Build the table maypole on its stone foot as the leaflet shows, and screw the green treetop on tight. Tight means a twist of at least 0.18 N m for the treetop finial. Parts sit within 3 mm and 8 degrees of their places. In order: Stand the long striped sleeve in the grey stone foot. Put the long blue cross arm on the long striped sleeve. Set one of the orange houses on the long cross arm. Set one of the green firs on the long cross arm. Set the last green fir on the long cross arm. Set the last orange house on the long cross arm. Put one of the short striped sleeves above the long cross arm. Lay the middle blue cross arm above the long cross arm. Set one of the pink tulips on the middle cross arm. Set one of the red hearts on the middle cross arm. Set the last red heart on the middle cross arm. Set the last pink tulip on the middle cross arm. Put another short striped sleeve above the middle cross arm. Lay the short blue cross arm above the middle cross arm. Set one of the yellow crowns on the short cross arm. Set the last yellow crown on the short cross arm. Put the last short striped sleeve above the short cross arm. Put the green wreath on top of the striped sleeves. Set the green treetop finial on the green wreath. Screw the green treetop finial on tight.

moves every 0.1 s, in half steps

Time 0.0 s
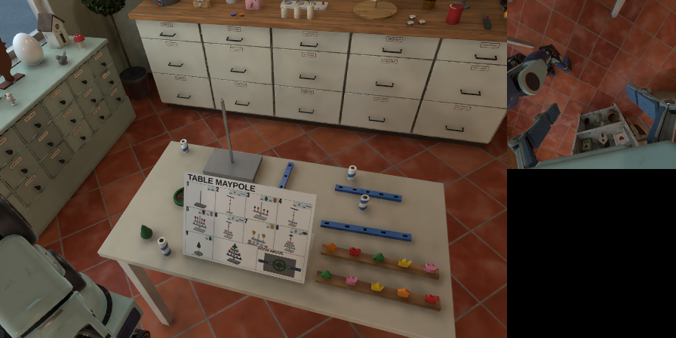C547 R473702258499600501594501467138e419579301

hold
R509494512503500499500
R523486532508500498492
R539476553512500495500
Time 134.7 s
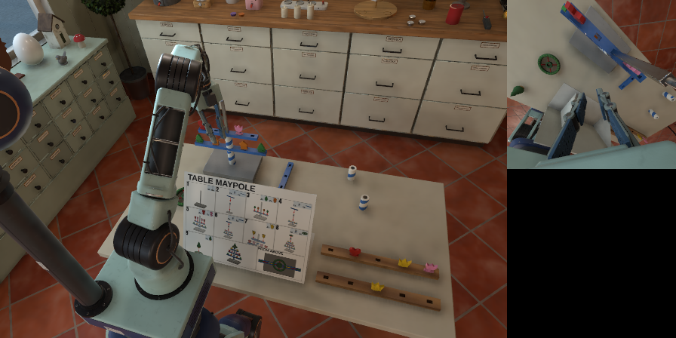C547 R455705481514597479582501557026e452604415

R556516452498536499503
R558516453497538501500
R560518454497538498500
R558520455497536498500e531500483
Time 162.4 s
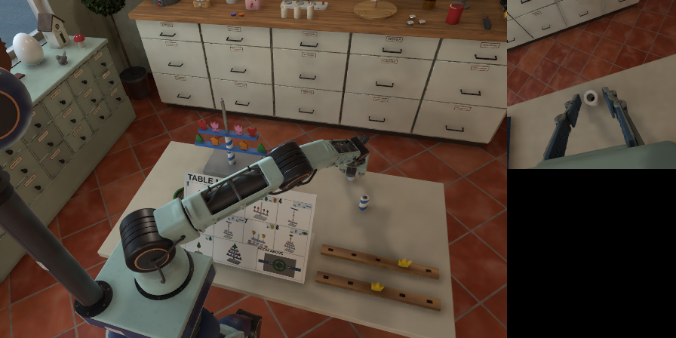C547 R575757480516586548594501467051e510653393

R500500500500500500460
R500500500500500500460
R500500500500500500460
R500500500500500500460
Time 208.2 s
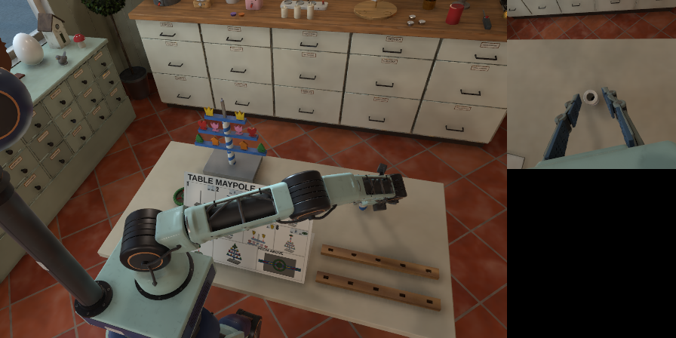C547 R580757444496586552600501506050e517652369

hold
hold
R500500500500500500460
R500500500500500500460
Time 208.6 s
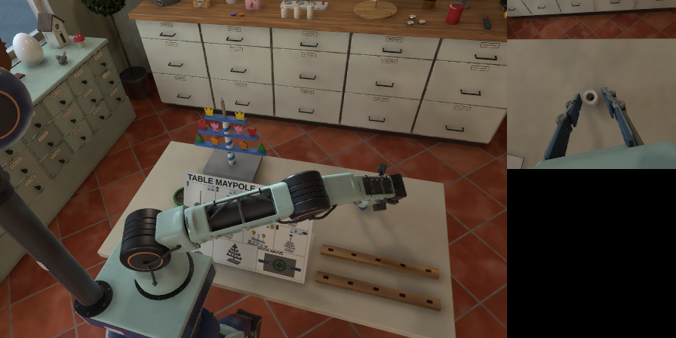C547 R580757444497586552600501506043e517652369

R500500500500500500460
R500500500500500500462
hold
hold
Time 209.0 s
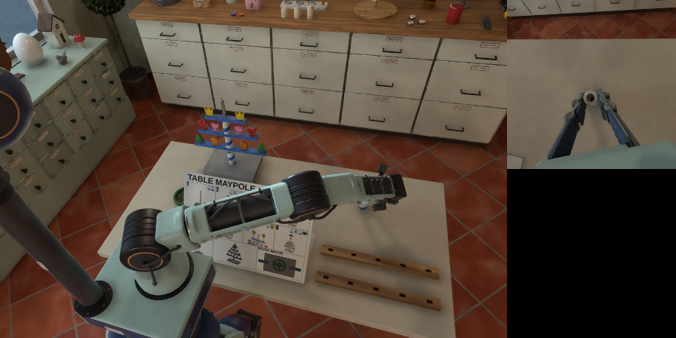C547 R580757444497586552600501506025e517652369

R500496500
R497476501
R494454503
R471438513500496500500
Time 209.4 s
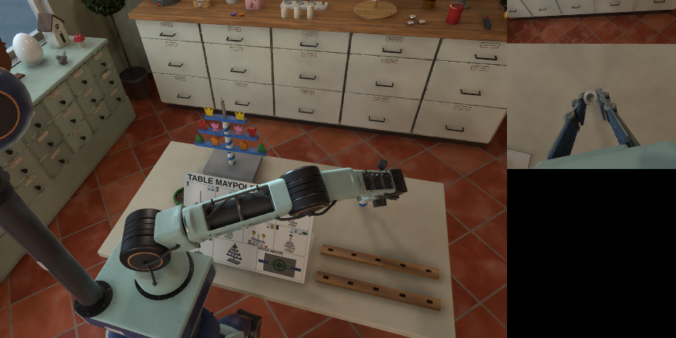C547 R579752444497586552600500505025e517648368

R445430526500494500500
R429430535499494502500
R422434538499492502500
R420438541499490502500
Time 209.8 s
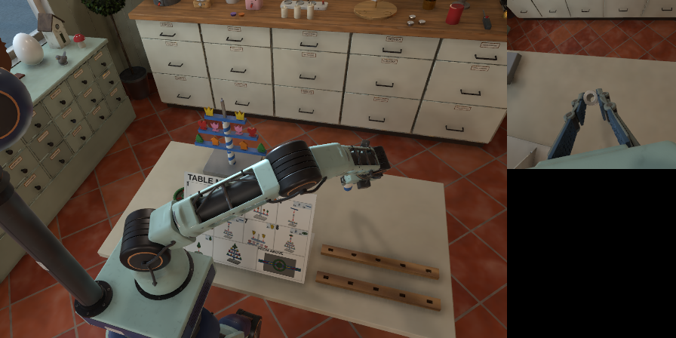C547 R563736452495586551599500511025e511630369

R418440540499490502500
R418440540499490502500
R416440541500490500500
R418442540500490500500
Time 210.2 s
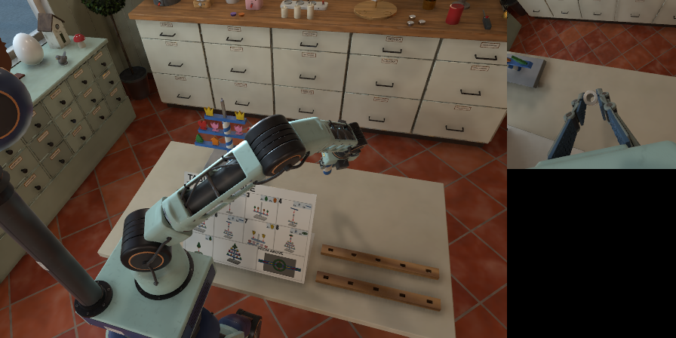C547 R547724460492586550599500517025e502616371

R418440540501490503500
R418440540499490502500
R418440540499490502500
R416440541500490500500
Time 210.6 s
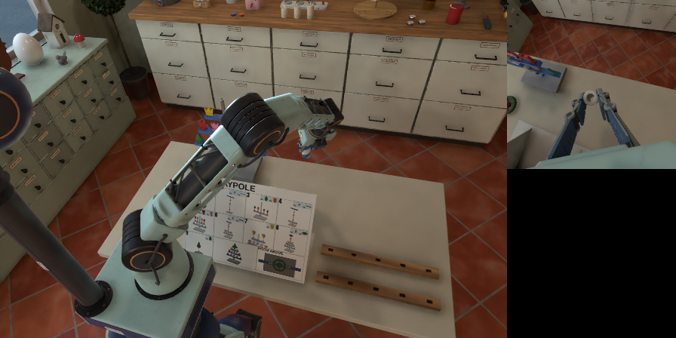C547 R527709470488586549597500525025e493605374

R418442540500490500500
R417442542499490502500
R418442540499490502500
R416440541500490500500
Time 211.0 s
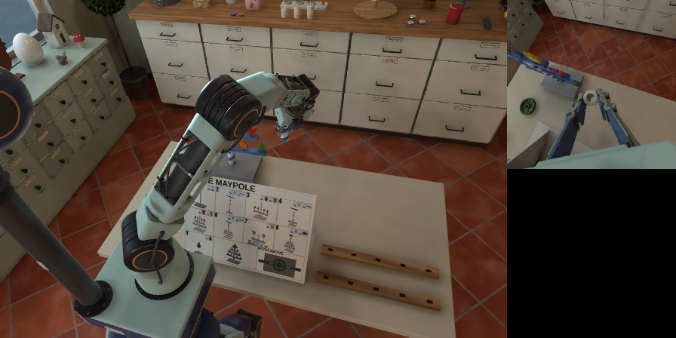C547 R509697479484586548595500531025e482597377

R418442540500492500500
R418442540501492503500
R420444541502490501500
R417444542500490500500
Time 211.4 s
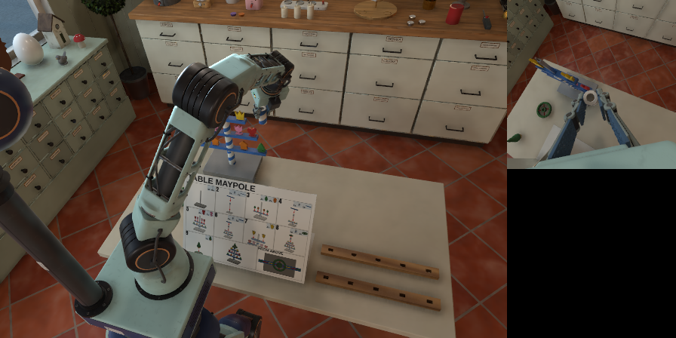C547 R492684488481586547593500538025e473592379

R417446542500492500500
R415446543500492500500e474490513
R414448545502490501500e478494517
R416454544501490503500
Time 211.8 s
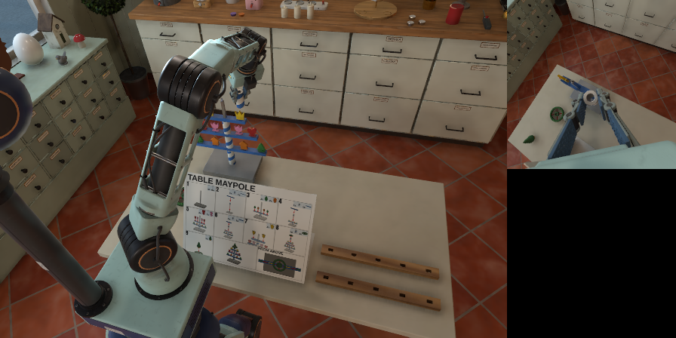C547 R473672497478586545590500544025e466589383

R415458546501492503500
R427468538502494501500
R447478527502494501500
R473488514
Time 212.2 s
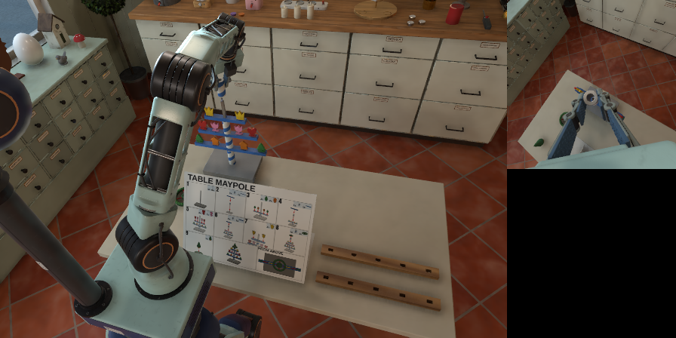C547 R460667504476586544588500548025e462589388

hold
hold
hold
R500516500499500497500
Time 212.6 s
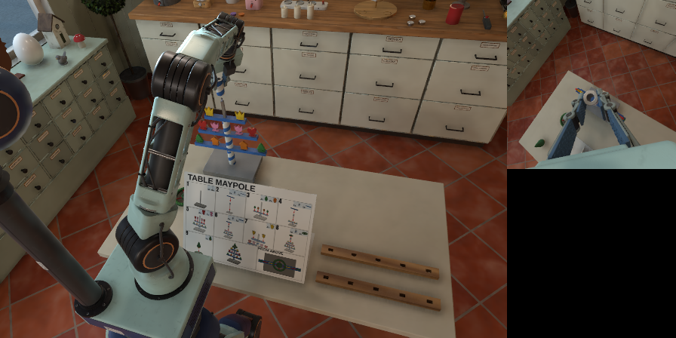C547 R459666505475586545588501548025e462589388

R500530500500500496500
R499534502
R500528500
R500526500
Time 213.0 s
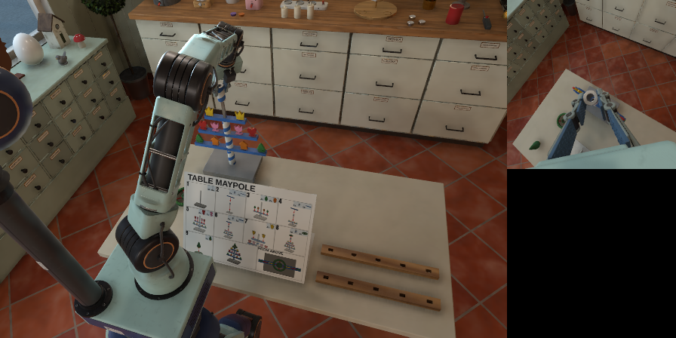C547 R459673505476586545588499548025e462590389

R500526500
R500540500
R502554501
R502562501
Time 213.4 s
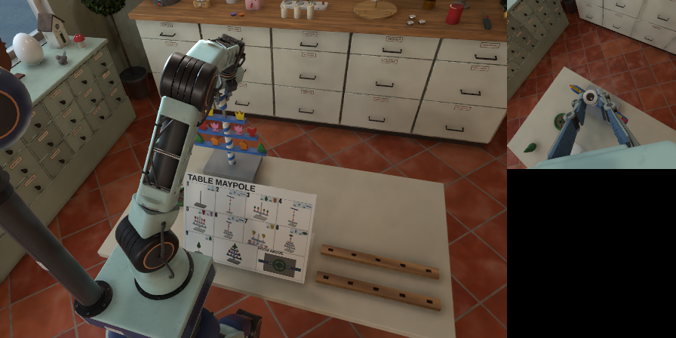C547 R459683505476586544588500548025e464592391

R500560500
R500548500
R500528500
R500512500
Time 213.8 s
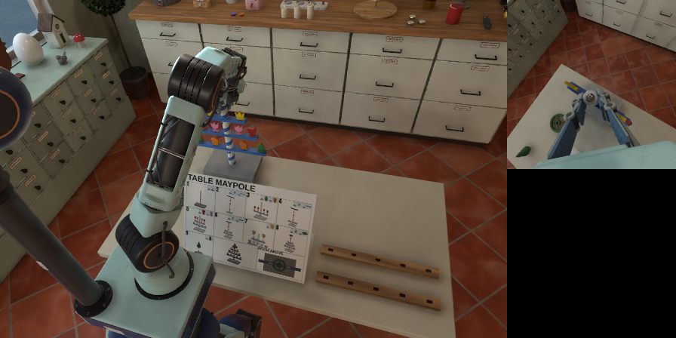C547 R459691505476586545588499548025e467594394

hold
hold
hold
R500502500500500500521
hold
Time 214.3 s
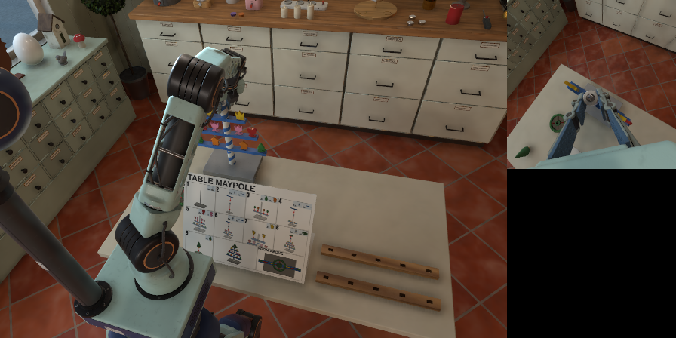C547 R459691505476586545588499548025e467594394

hold
hold
hold
hold
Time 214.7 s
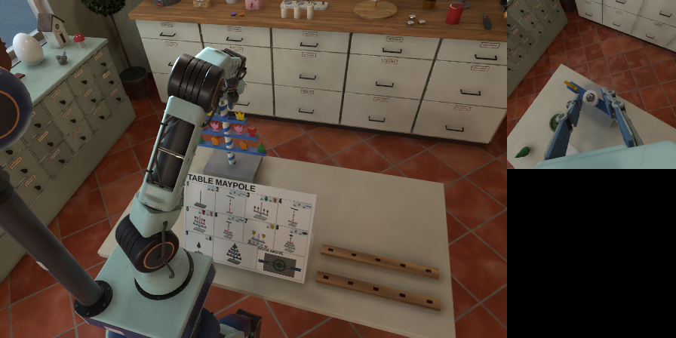C547 R459692505476586545588499548046e467594394

R503488495
R509468484
R511456477
R512456475
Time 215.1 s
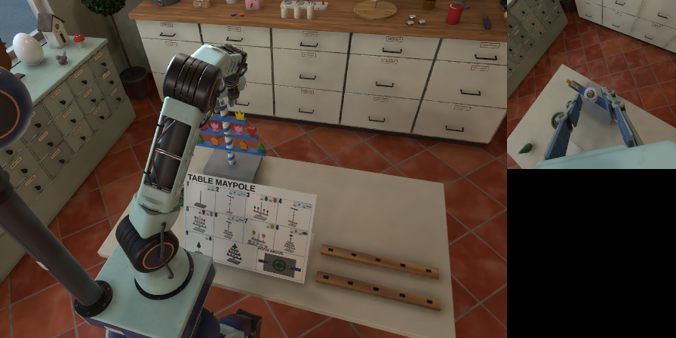C547 R460687503477586545588499548046e465592390

R508468482
R504486493
hold
hold
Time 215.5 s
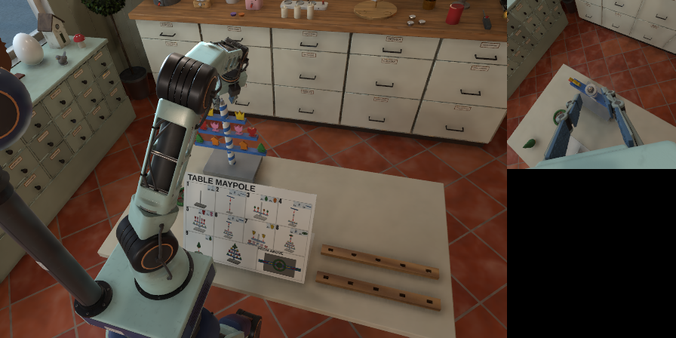C547 R461682500476586545588499548046e464590387

hold
R490508478498492499500
R481516454496482500503
R471526434494472499500
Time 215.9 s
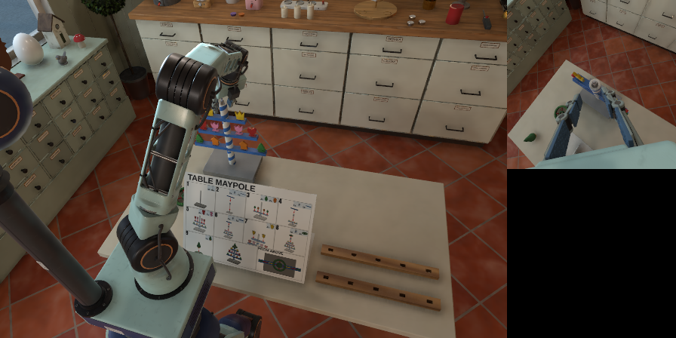C547 R459683495474587542584499554048e464589385

R465534429493466496514
R459546435493462496500
R457556443493462496522
R458564457493464496500
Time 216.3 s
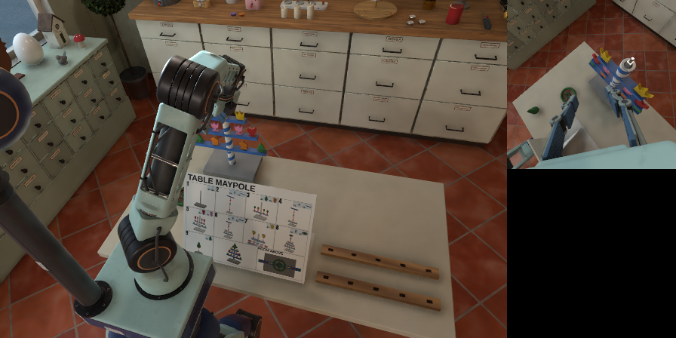C547 R451693481467589530567500574068e466589382

R455568467494462494524
R453572473496462495500
R455572478497464494523
R456574481497464494500
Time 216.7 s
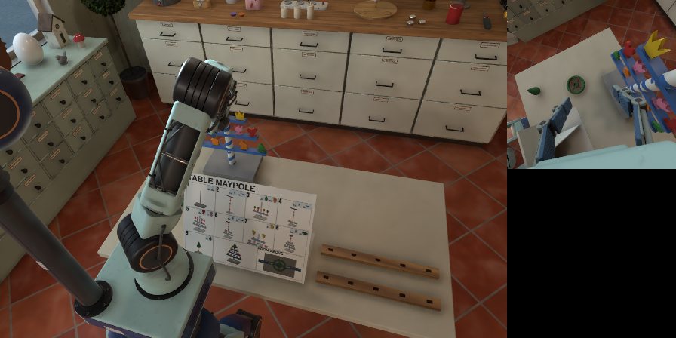C547 R442706475464591519547500588093e471594389

R452576483497464494516
R454574484497464494500
R454576484500464493500
R454576487500464493500
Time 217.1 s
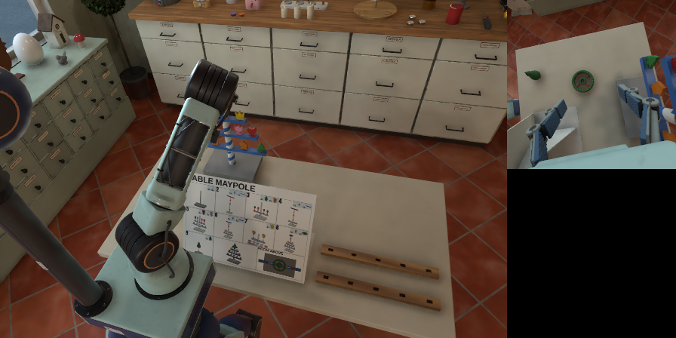C547 R431725471465593506517500599113e472602401

R456576488500464493500
R456574488501464491500
R454576487501464491500
R456576488501464494500
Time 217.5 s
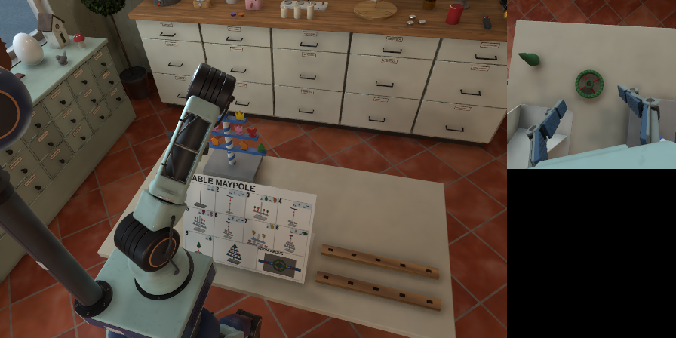C547 R421742468470595496489501599113e468612415

R458572489503466495500
R464558490503472495500
R474542494503480495500
R488522497502490497500
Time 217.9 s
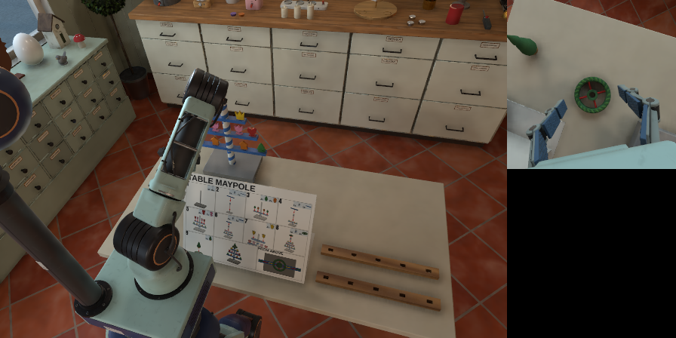C547 R413755466474596491468500595113e463620424

hold
R501500498500500500500
hold
R500502500
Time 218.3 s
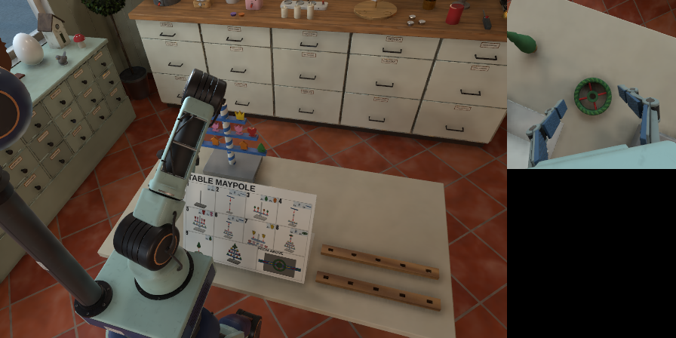C547 R413756466475596491466500594113e462621425

R500516500
R502530501
R502536501
R502532501
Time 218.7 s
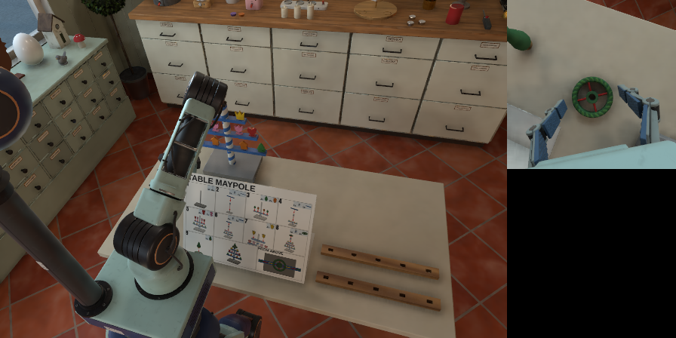C547 R413761466475596491466500594113e462624427

R502520501
hold
R500500500
hold
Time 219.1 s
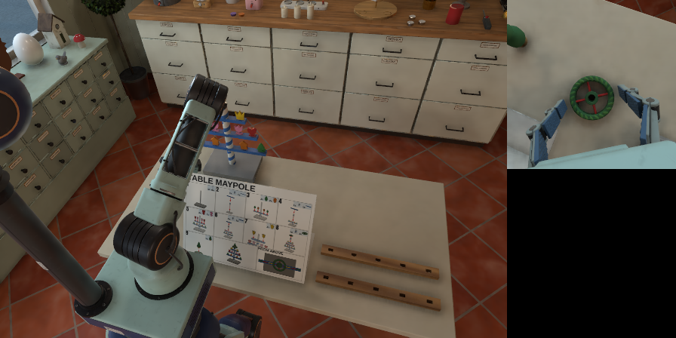C547 R413764466475596491466500594113e462626428

R500500500498500499460
R500500500498500499460
R500500500500500500460
R501500498500500500460
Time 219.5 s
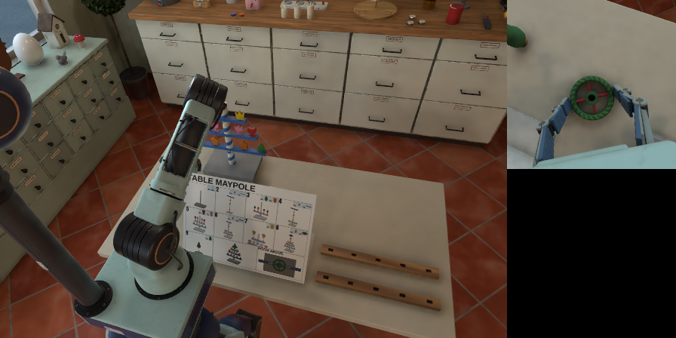C547 R413764466475596491466501594095e462626428

R500500500500500500460
R500500500500500500490
R500496500500500500490
R500478500500500500490
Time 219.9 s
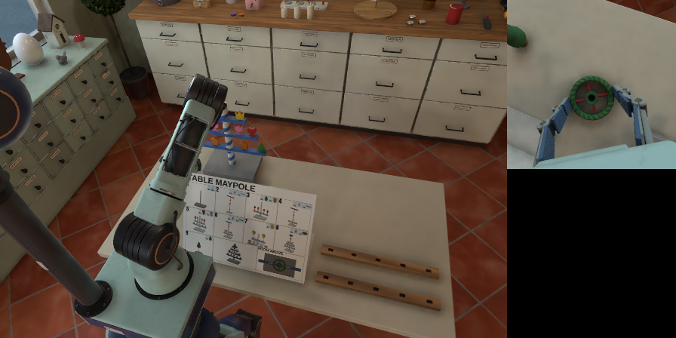C547 R413763466475596490466501594093e462626428

R502454501
R509428508500504500500
R518410517500508500500
R527404521500512500500
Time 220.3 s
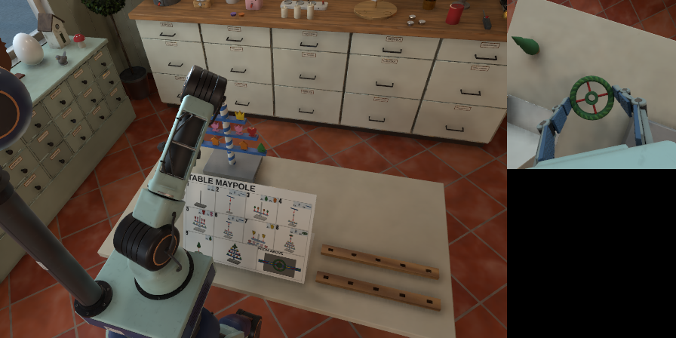C547 R416746468475597492470500596093e463617422

R532404525499514502500
R534402529499516502500
R535402532498516499500
R535404532498516499500
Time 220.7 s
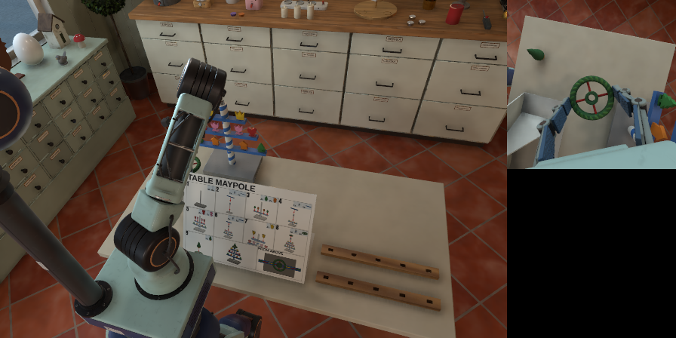C547 R423725475475597495482500598093e465606412

R535404532500518500500
R537404531500518500500
R536406533500518500500
R538404534500520500500
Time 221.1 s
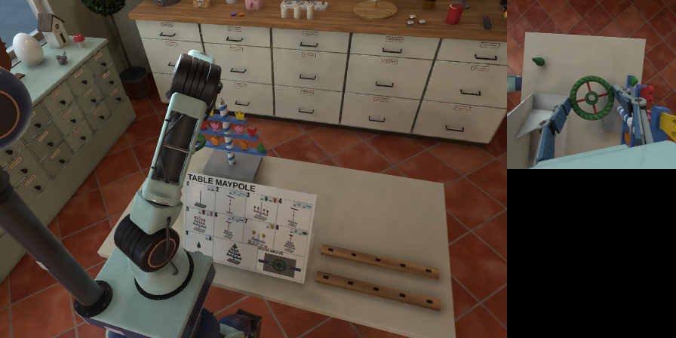C547 R431704482475597499496500600093e464600404

R538406534499518502500
R540406535499518502500
R542412539498518499500
R548414544498520499500
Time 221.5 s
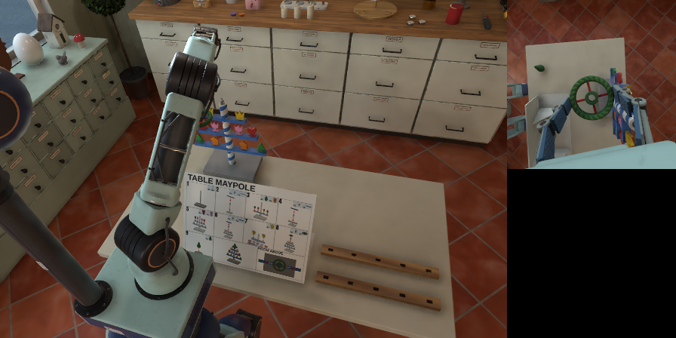C547 R440684490475597502510501599093e462597402

R552426549500520500500
R563444558500520500500
R570466559500520500500
R561488554502516501500
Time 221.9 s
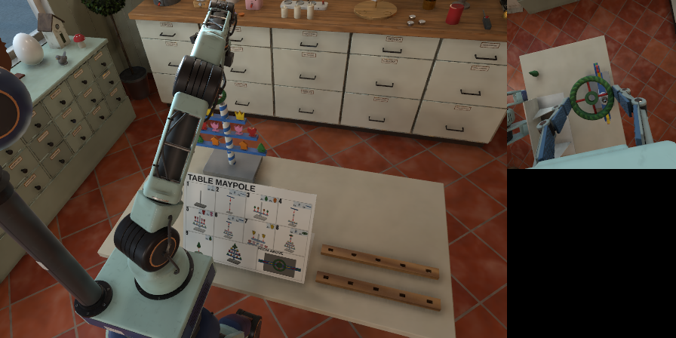C547 R454673502475597505525501597093e464603409

R548500540502512501500
R525504521
R508504507
hold
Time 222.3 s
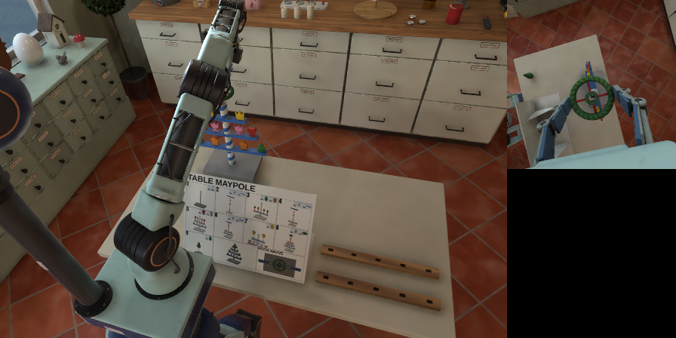C547 R459673506474596507528501596093e465608413

hold
R502514501499502497500
R502528501
R501530503
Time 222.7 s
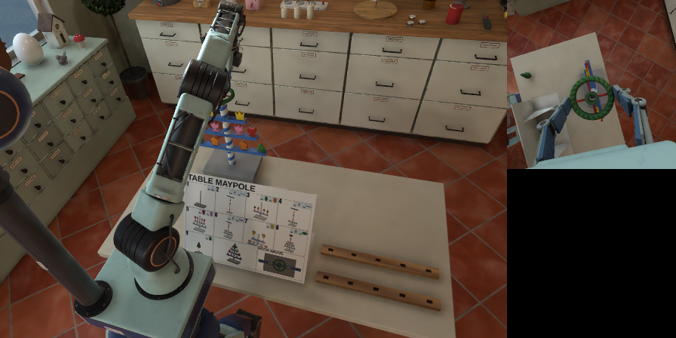C547 R459677506476597507529501596093e465608413

R502526501
R500522500
R500520500
R500518500
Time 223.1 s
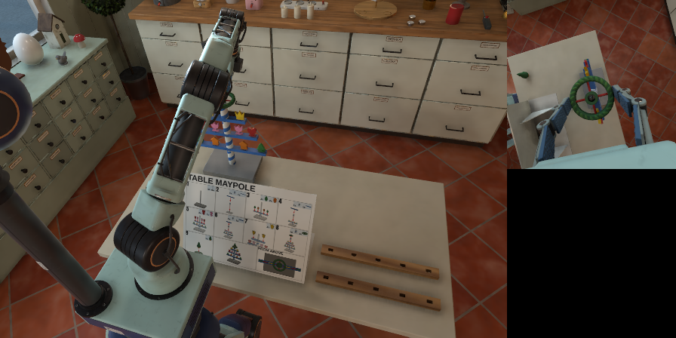C547 R459682506476597507529501596093e466609413

R500518500
hold
hold
hold
R500502500500500500519
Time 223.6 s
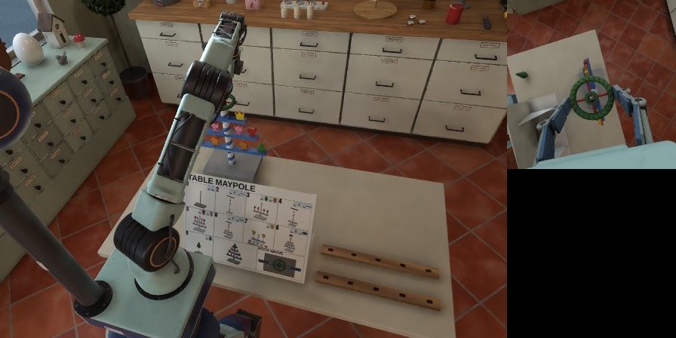C547 R459683506476597507529501596093e466609413

hold
hold
hold
R500500500
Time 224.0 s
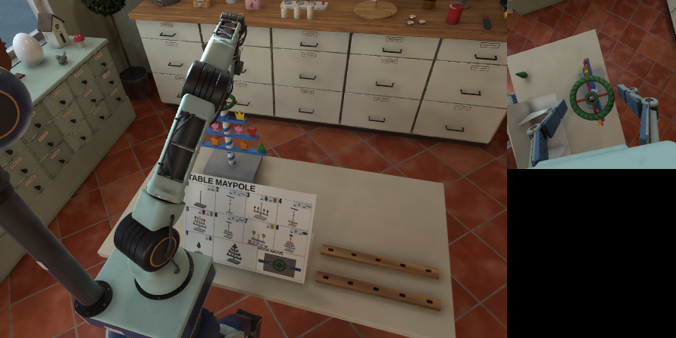C547 R459684506476597507529501596112e466609413

hold
R503488499
R508464498
R512450495
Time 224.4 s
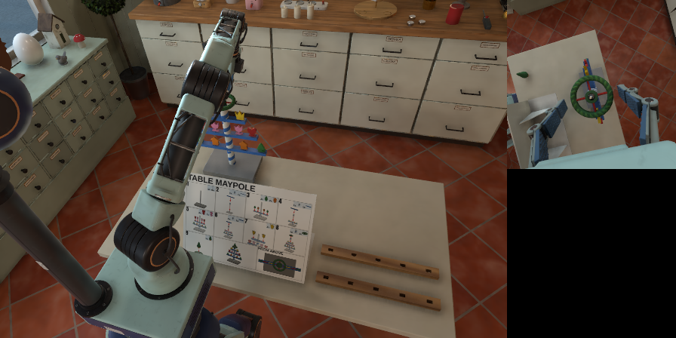C547 R460680505476597507529500596112e466609413

R514450496
R511464497
hold
hold
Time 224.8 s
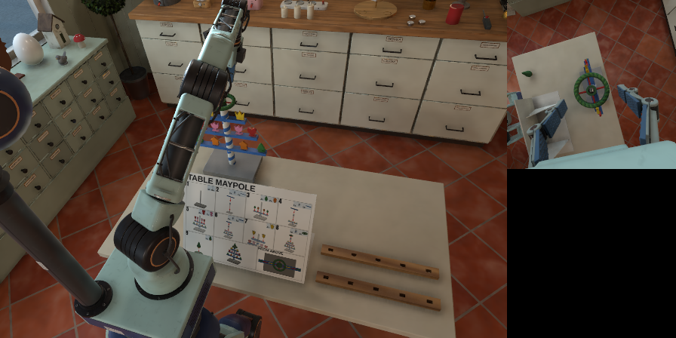C547 R462672505476597507529500596112e466608413

hold
R500500500
R489500491500496500500
R469504477499490497500e500480479
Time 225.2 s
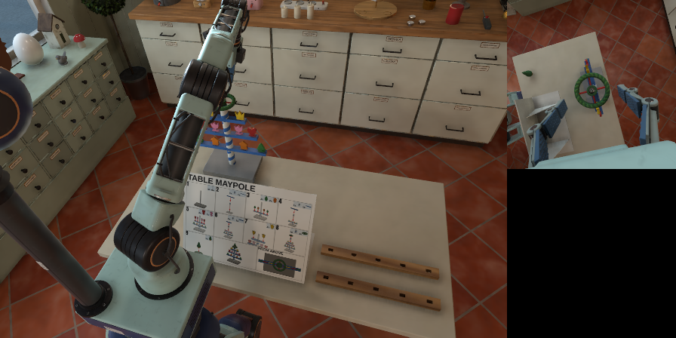C547 R461673504476597507528501596112e465607412

R449506461499484497500e493468468
R431510448499478497500e482456459
R422518438499474495492e477454456
R422526436499474495500
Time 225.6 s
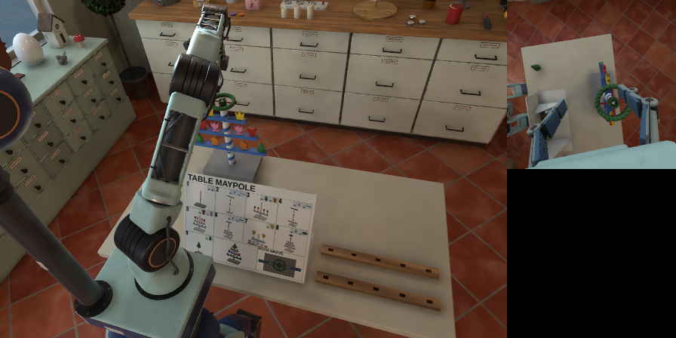C547 R447675494478597503513500599112e462599404

R429536435499474495483
R432546437499474495500
R438552440499474495489
R440558440499474495500
